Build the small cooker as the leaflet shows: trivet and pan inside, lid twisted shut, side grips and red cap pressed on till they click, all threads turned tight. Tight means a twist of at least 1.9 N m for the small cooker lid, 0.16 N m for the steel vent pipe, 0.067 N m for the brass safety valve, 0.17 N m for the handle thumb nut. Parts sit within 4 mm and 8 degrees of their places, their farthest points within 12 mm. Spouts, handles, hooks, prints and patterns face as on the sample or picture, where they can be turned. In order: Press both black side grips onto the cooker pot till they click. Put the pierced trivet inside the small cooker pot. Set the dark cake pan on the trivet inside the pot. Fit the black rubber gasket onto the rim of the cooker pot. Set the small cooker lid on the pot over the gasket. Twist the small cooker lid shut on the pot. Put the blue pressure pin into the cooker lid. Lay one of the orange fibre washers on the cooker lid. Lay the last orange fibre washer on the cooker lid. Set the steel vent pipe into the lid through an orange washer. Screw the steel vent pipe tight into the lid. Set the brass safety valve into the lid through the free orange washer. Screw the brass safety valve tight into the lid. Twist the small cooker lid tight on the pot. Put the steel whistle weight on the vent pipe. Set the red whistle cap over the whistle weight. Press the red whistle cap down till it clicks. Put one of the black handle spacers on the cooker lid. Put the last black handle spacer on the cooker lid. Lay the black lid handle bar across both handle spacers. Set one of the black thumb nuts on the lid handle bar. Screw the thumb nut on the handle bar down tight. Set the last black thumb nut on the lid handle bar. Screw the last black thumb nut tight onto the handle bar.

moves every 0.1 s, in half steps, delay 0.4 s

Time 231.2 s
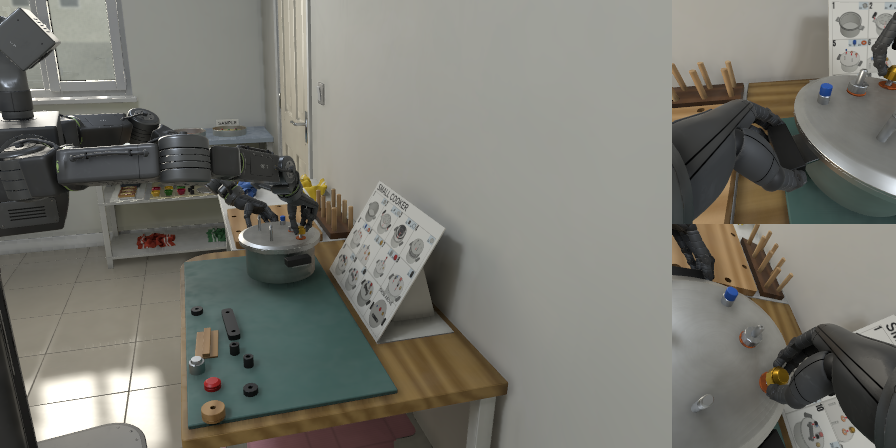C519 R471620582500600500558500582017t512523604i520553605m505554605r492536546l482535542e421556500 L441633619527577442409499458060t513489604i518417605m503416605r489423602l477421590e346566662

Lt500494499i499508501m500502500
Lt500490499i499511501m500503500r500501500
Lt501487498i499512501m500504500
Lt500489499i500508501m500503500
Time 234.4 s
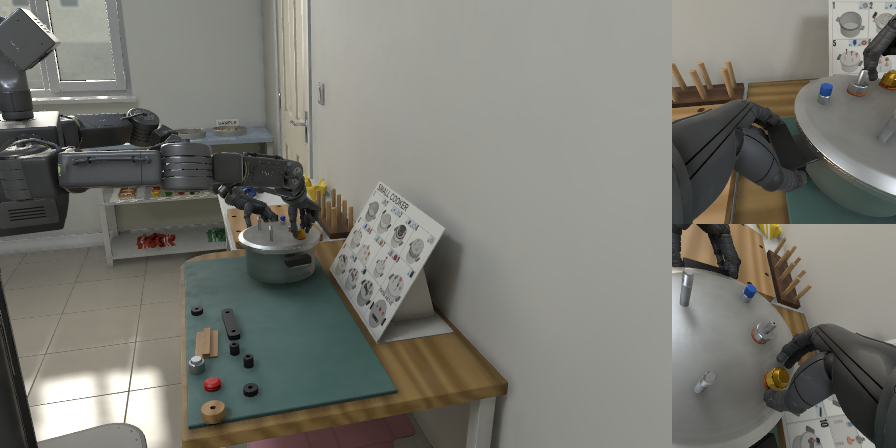C519 R471622582500600498525502597034t513517604i520563605m505563605r492534555l482533550e422565503 L441633619527577442409499458060t512489604i518417605m503416605r490423602l477421590e345566662

Rt500503500i500496500m500495500 Lt501489499i499510502m500503500r501500500
Rt500503500i500496500m500495500 Lt501485498i500512502m500504500r501501500
Rt500503500i500496500m500500499 Lt501489499i500508501m500503500
R496498499499528498500t500501500i501500500m500498499 Lt500492499i500507501m500502500
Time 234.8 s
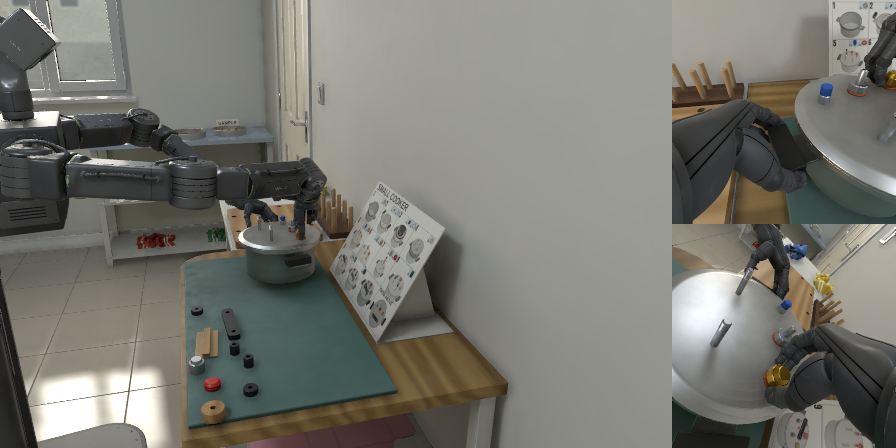C519 R471622582499600500485500599023t513521604i520557605m505557605r492534555l482532550e421570511 L441633619527577442409499458061t512489604i518417605m503416606r489422602l477421590e345566662

R492496500498566500500t500508498i500497499m500495498r500500499l500501499 Lt500494500i500505501m500501500
R494494499498600500500t501514496i499495498m500492497r500500497l501500498 Lt500496500m500501500r500499500
R499494498502616499500t501514496i499494498l501500498 Lt500497500i500504501m500499500
R502492499504620499500t502515495i499493498m499491497l501500498e498420481 Lt500497500
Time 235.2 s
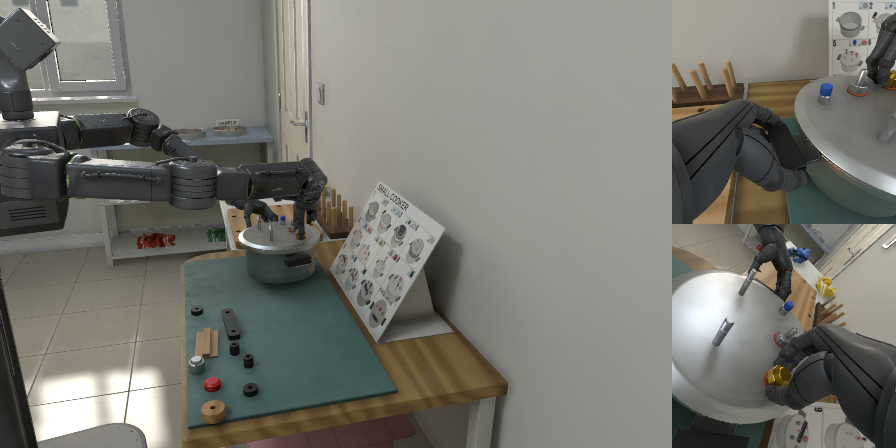C519 R471622582499600500485500599020t513522604i520555605m505555605r492534555l482532550e421570510 L441633619527577442409499458060t513489604i518417605m503416605r490423602l477421590e345566662

R502492499504620499500t502517495i498492498m499490497r500500498l500500498 Lt500495500i499507501m500501500
R502492499504620499500r500500498l500500498 Lt500491499i499510501m500503500r500501500
R498494500502628499500m500493497r500500498l500500498 Lt501488498i500511501
R494496499501636496500r500500498e492472578 Li500508501
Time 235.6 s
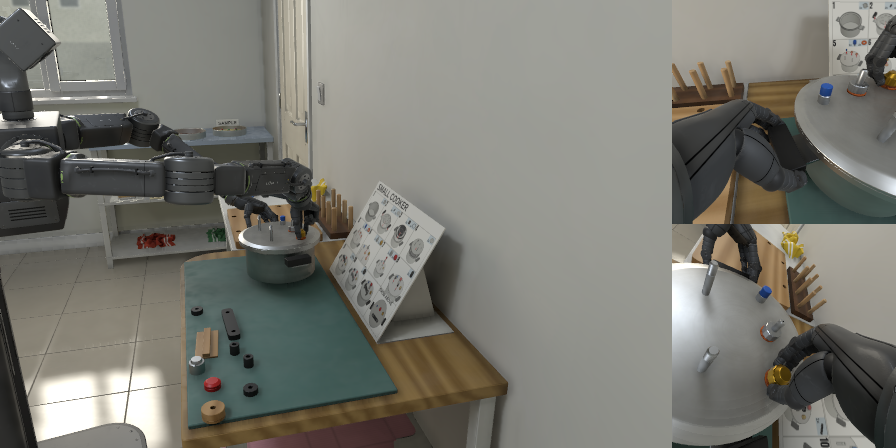C519 R471622582500600498540502592018t513523604i520554605m506554605r492534553l483533548e422561500 L441633619527577442409499458061t513490604i518416605m503415605r490422602l477421590e345566662

R490496500501642496500 Lt500491499i500506501
R490496500501642496500t500511497i499494498m500495498l500500499e486508614 Lt500494500i500505501m500501500
R496498499500642498500t500502500i500498500m500498500r500500501l500500501e477526624 Lt500496500i500504501m499500500
R498498500498628500500t500499500i500500499m500499500l500500501e467530624 Lt500497500m500499500r500499500
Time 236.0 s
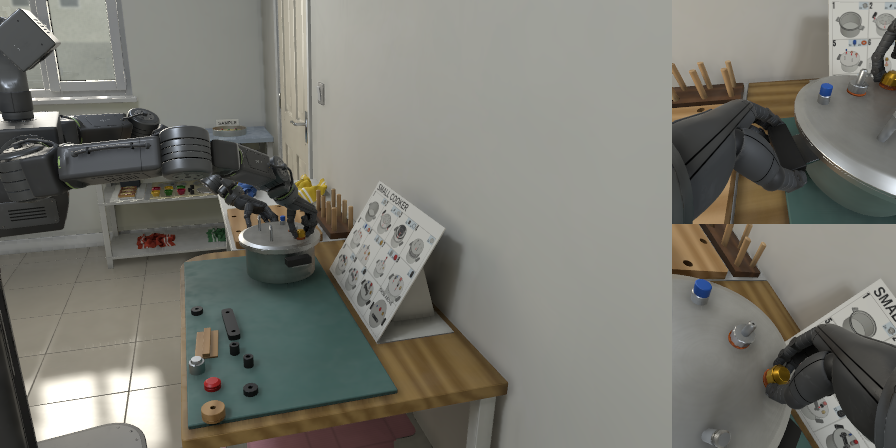C519 R471622581498600499590502544017t514523604i520554605m505553605r492533550l482533545e421551508 L441633619527577442409499458059t513489604i517417605m503416605r490423602l477421590e346566662

R498496500498586500500t500499500i500501500m500501500 Lt500497500i500503501
R494494501500530500500t501502500i499500500m500500499
R492492498500460500500t501501499i500501500m500500499e507478471 Lt500495500i500507501m500501500
R491490496500406500500t501496499i500505500m500504499e519462420 Lt500491499i500509501m500503500r500501500
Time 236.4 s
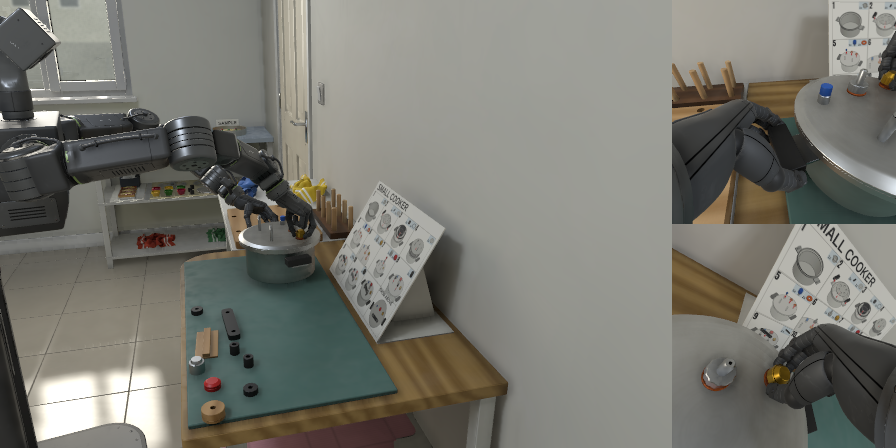C519 R471622581500600501594500465019t513522605i520555605m504554605r492533550l482533545e418553526 L441633619527577442409499458061t513489604i518416605m503416605r490423602l477421590e346566662

R495490497500374502500t500489500i500511500m500512500r500500502l500500501e520464396 Lt500489499i499509501
R499492496500362502500t499491500i500509500m501513500r500501503l500500503e518480389 Lt500490499i499507501
R504492499500360502500t499495500m501507500e513500398 Lt500493499i500506501
R504494499502362500500i500501500m501501500r500500503l500500503e512520412 Lt500495499i500505501m500501500r500499500
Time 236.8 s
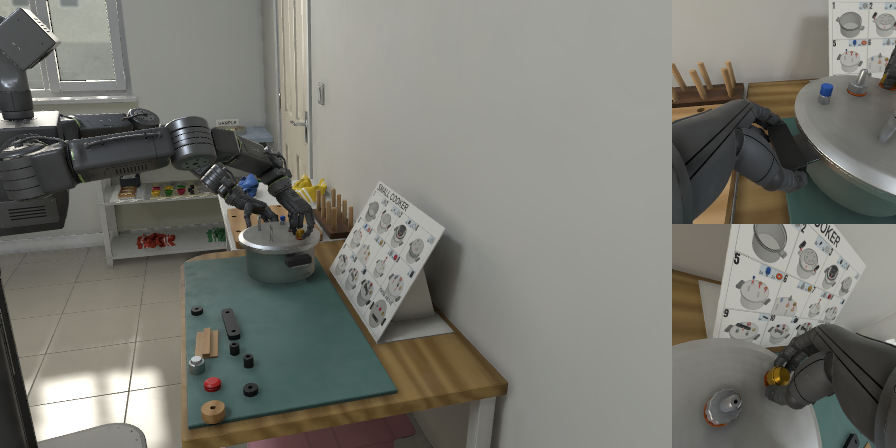C519 R471621582501600500593499463023t514521604i520557605m504556605r492533551l482533546e418551525 L441633620527577442409499458060t513490605i518417605m503416605r489422602l477421590e346566662

R502494499502368500500 Lt500496500i500504501m500500501
R499498498504372499500t500503500i500497500m500498500 Lt500497500
R494502501504376499500t500504500i500499500m500499500 Lt500498500i500503501m500499500
R492506500504378499500t500501500e506604491 Lt500496500i500506502m500501500e503500497
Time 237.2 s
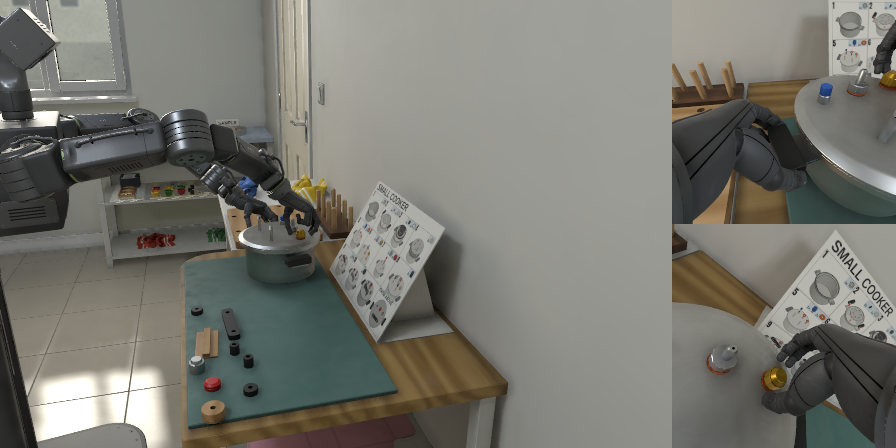C519 R471621582499600499595501531041t513512604i520566605m505567605r492534553l482533548e420548508 L441633619527577442409499458060t513489604i517417605m503416605r489423602l477421590e346566662

R494508499504380501500t500504500i500495500m500495500 Lt500492500i500509502m500502500r500501500
R501508494504382501500i500495500 Lt501487499i500512502m500504500
R501506496506408501500t500504500i500495500m500495500 Lt501484498i500513501m500504500r500502500
R497504497t500503500i500495500m500495500 Lr500501500
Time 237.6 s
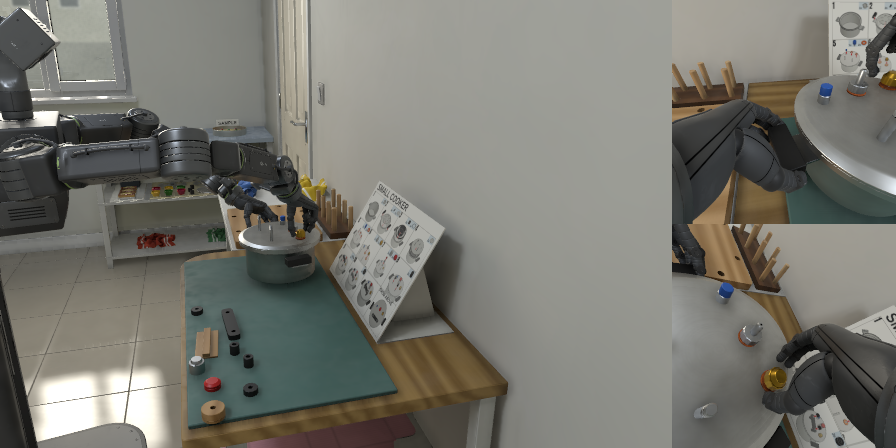C519 R471621582500600498541502591037t513515604i520565605m506566605r492534555l482533550e422560501 L441633619527577442409500458061t512490604i517416605m503415606r489422602l477421590e345566662

R494502499502478500500t500503500i500495500m500495500 Lt501486498i499509501r500499500
Rt500503500i500495500m500495500 Lt501488498i499508501m500502500
Rt500503500i500495500m500495500 Lt500492499i500506501m500501500
Rt499503500i500500499m500495500 Lt500495499i500505501m500501500
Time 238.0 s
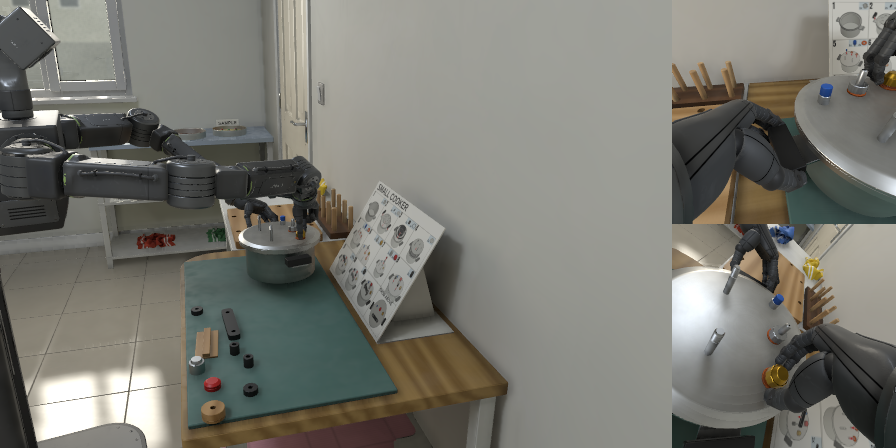C519 R471622582500600500490500600028t513518604i520559605m506560605r492534555l482533550e421570510 L441633619527577442409499458059t512489605i518418605m503417606r489423602l477421590e345566662

R497498497500510498500t499504500i500501500m500501500 Lt500497500i500504501m500499500
R492498498500546498500t500505499i499496499m500498499 Lt500497500
R492496500500584500500t501511497i499492498m499494497r500500498l501500498e506464430 Lt500498500i500503501
R496494501500608500500t502512497i499491498m499492497 Lt500497500i500505501m500501500
